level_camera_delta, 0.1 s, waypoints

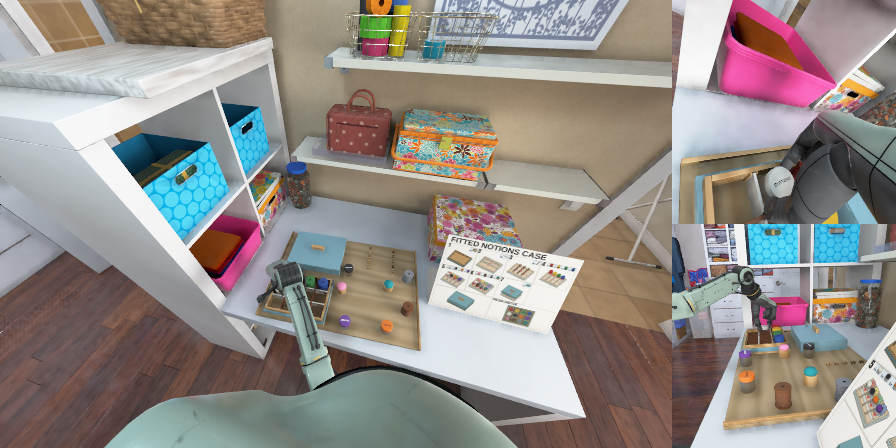R -223 811 442, 0 100 0, -55 0 84, 24, tips 20 26 148, 20 83 149, 8 54 76, -13 51 68. Base. Head 33 46. Camera 878, 0 72 70, 100 0 0

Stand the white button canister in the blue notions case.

R500500500500500500501t500500500i500501501m500500500r500500500 B500500500 E500502
